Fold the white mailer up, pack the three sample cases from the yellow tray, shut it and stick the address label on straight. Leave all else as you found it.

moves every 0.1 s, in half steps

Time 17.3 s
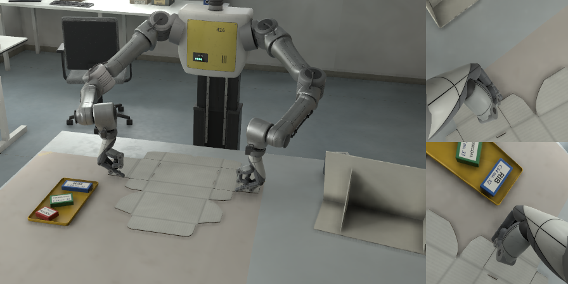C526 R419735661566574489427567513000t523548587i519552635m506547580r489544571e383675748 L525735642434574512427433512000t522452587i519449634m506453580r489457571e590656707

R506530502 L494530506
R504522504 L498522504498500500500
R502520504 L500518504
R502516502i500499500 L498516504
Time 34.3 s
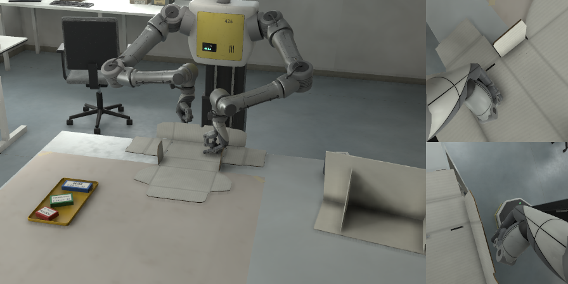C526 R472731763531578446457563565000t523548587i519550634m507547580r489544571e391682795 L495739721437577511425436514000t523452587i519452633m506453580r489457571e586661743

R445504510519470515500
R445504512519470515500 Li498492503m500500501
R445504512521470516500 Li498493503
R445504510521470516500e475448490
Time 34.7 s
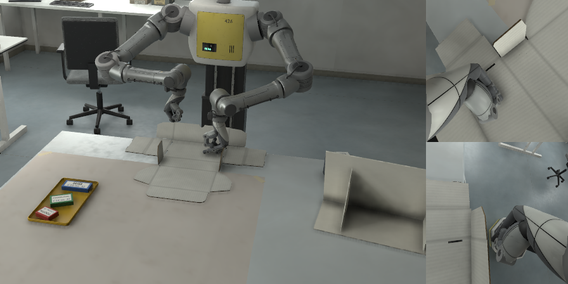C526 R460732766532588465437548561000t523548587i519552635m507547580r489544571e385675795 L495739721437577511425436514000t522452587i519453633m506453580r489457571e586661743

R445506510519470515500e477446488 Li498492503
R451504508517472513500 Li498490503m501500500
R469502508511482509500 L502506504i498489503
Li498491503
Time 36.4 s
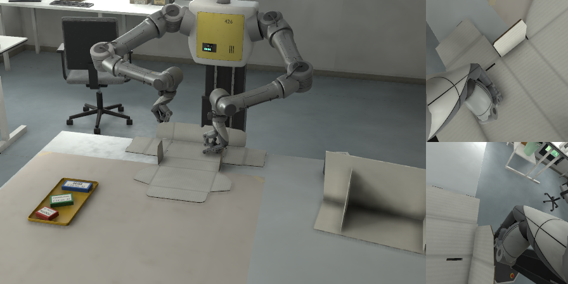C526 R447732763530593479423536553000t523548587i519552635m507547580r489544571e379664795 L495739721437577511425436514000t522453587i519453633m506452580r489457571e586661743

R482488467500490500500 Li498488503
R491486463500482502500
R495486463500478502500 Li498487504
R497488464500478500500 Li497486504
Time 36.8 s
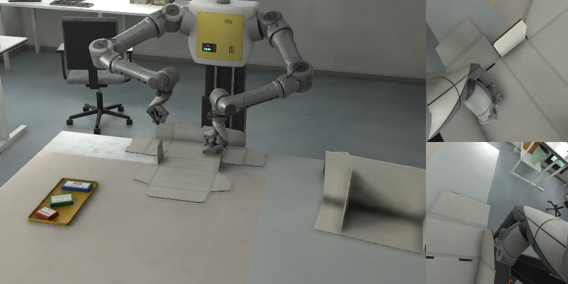C526 R445729756531594484418535544000t523548587i519552635m507547580r489544571e379660793 L495739721437576511425436514000t522453587i519453633m507453581r489457571e586661743

R503490466500478500500 Li497485504
R508490469498476500500 Li497483504
R512490471498476500500 Li497482504
R514490473500476500500 Li497483504
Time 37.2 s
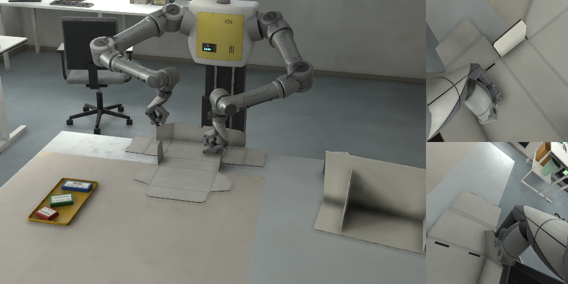C526 R446728749534593489411536529000t523548587i519553635m507547580r489544571e381657789 L495739721436576511425435514000t522453587i519453633m507453581r489457571e586661743

R518490475500476500500i500498499 Li497483504
R524492478498476500500 Li497482504
R526494480498476500500 Lm500500499
R525492482500476500500i499500500 Li497481505
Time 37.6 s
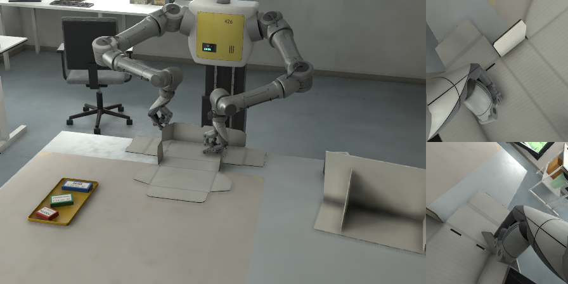C526 R450726744536593495408536513000t523548587i518553635m507547580r489544571e384655785 L495739721436576511425435514000t522453587i519452633m507453581r489457571e586661743

R529492488500476500500i499501500
R533494494498476500500 Li496479505
R534494499498476500500i500498500 Li496478505
R532494500500476500500 Li496477505
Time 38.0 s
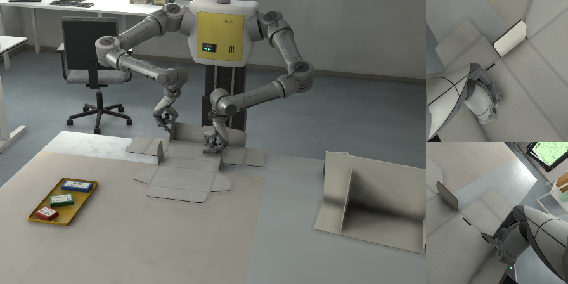C526 R456725743536593501407536496000t523548587i518555635m507547580r489544571e388654781 L495739721436576511425435514000t522452587i519452633m507453580r489457571e586661743

R532496504500478500500
R531500508500478500500 Li496476505
R531502512500478500500i500496499 Li496476505
R533502515500476500500 Li496475505
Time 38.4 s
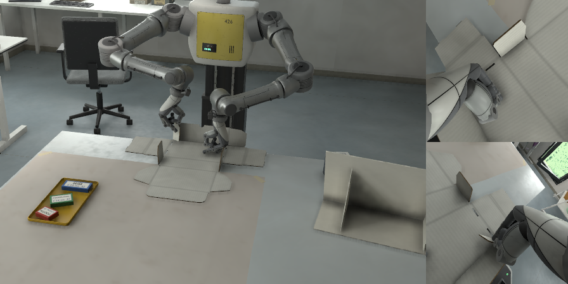C526 R462725744535593507409536481000t523548587i518555635m507547580r489544571e392653779 L495739721436576511425435514000t522452587i519451633m507453580r489457571e586661743

R537508521500472500500i501494498 Li496474505
R538512529500468500500i501493497
R534516531500474498500 Li495473505
R524516528500484500500
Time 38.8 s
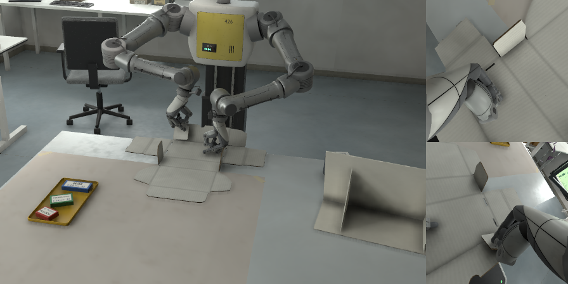C526 R470727750533593514414536463000t523548587i519548633m507547580r489544571e395655776 L495739721436576511426435514000t522452587i519451633m507453580r489457571e586661743

R512512521500492500500 Li495472505
R503502508500500500500 Li495471505
R485488485500514500500
R467478463500526500500i500501500 Li495470505
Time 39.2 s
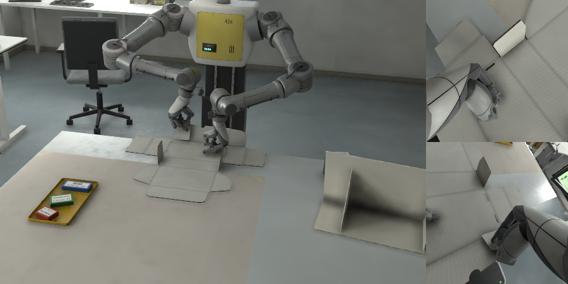C526 R470728751533593514414536463000t523548587i520547632m507547580r489544571e395655776 L494738721436576511426435514000t522452587i519451634m507453580r489457571e586661743

R455478460500534500500i499500500
R450486470500538500500i500501501 Li495469505
R453492486500540500500i499505502
R452496498500540500500i499504502 Li495469505
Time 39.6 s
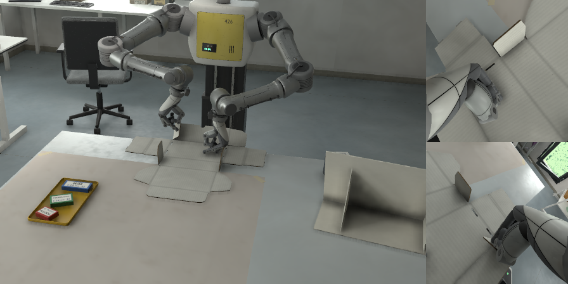C526 R460725744536593505408536487000t523548587i519548633m507547580r489544571e390653780 L494738721436576511426435514000t522452587i519450634m507453580r489457571e586661743

R453498510500538500500 Li495468505
R454500519500538500500i500500501
R460504527500538500500
R466508531500538500500i500499500
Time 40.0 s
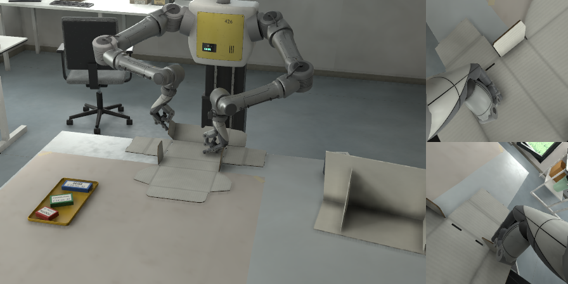C526 R450725747536593495408536514000t523548587i519551634m507547580r489544571e383654786 L494738721436576511426435514000t523452587i519450634m507453580r489457571e586661743

R471510532498538500500i500501500 Li495469505
R480510531496538496500
R488510527492536493500 Li495470505
R492508521489536491500i500499500 Li495472505
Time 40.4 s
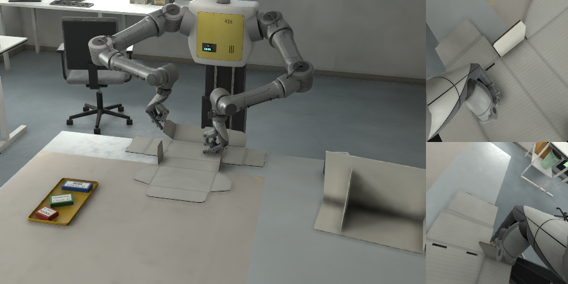C526 R445727753536592481416540537000t523548587i519552634m507547580r489544571e378657793 L494738721436576511426435514000t523452587i519450634m507453580r489457571e586661743

R494508520489536489500
R497508518487534489500i500499500e479524539
R499508518487534489500i500501500 Li495473505
R499510518487534487500
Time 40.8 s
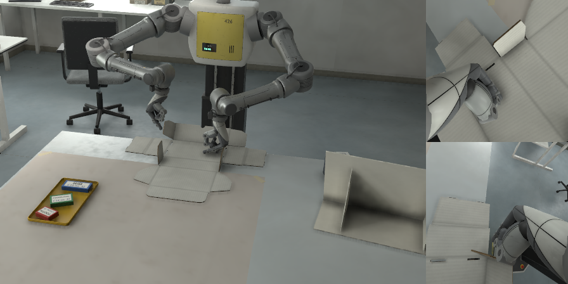C526 R444729756536586464432551553000t523548587i519551634m507547580r489544571e373662801 L494738721436576511426435514000t523452587i519450634m507453580r489457571e586661743

R497510518487534489500 Li496474505
R499508518487534489500 Li496475505
R499508516485534489500i500502501 Li496476505
R499508516487534489500 Li496477505
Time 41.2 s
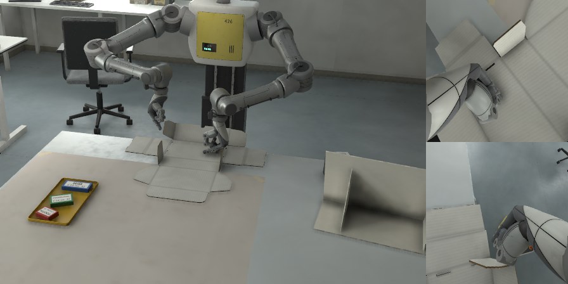C526 R443731759531578446451562562000t522547587i519550634m507547580r489544571e370665809 L494738721436576511426435514000t523452587i519450634m507453580r489457571e586661743

R501508518487534487500
R501508516487534487500 Li496477505
R501512516487534489500 Li496478505
R501514516485534489500
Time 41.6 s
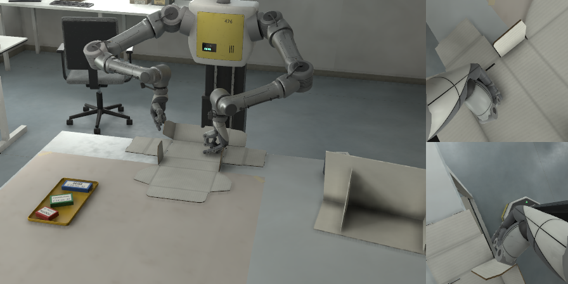C526 R442732761522570432474571565000t523548587i519551634m507547580r489544571e368670816 L495739721436576511425435514000t523452587i519450633m507453580r489457571e586661743

R503524512485534491500 Li496477505
R504534506485534493500 Li496478505
R509550493484534495500
R508558479486530497500 Li497482505
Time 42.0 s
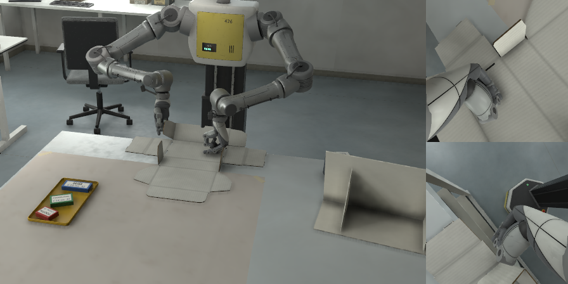C526 R442740762507561421494579560000t523548587i519551634m507547580r489544571e370679822 L495739721436576511425435514000t523452587i519450633m507453580r489457571e586661743

R503540458492518499500 Li497483505
R498512446496506500500 Li497485505
R497488460496502500500 Li497484505
R499474486494500502500 Li497487505
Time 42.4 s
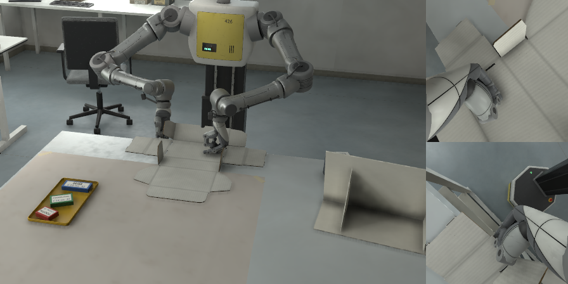C526 R442744752501557418500582557000t523548587i519551634m507547580r489544571e373683820 L495739721436576511425435514000t523452587i519451633m507453580r489457571e586661743

R502464502486500501500 Li498488504m500500501
R506458504480500500500i499500500 Li498489504
R512456503478500500500 Li498489504
R520456500478500500500i500497499 Li498490504
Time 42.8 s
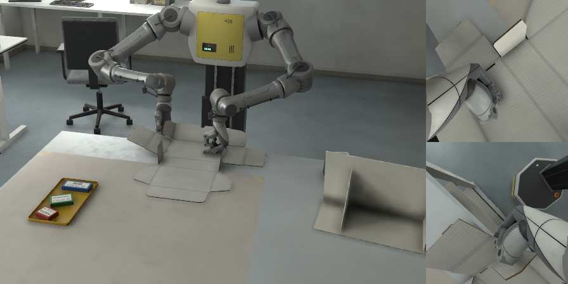C526 R443735752501546411499589546000t523548587i518555635m507547580r489544571e372682822 L495739721436576511425435514000t523452587i519452633m507453580r489457571e586661743

R528460498478500498500e507504492 Li498492503
R532466498480500498500i501495498
R534472497
R536478497496500502500i501494498 Li498489503
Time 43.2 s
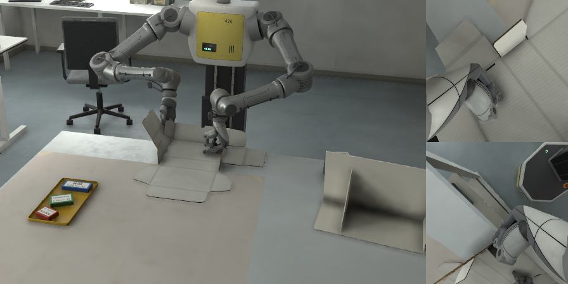C526 R449728751501535406500594535000t523548587i518554635m507547580r489544571e374683819 L495739721436576511425435514000t523452587i519453633m507453580r489457571e586661743

R534484497
R526490498i500498500 Li498487503
R500500500i500496499 Li497486504
R474514504502500498500
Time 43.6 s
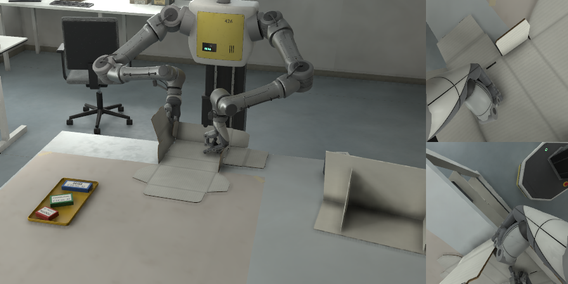C526 R453726751501534406499594534000t523548586i519552635m507547580r489544571e377685816 L495739721436576511425435514000t522453587i519453633m507453580r489457571e586661743

R455532513512500499500 Li498488503
R452544524522500500500i500499500 Li497486504
R470538550520500500500i500501500
R493524568514500501500i500502501e486498527
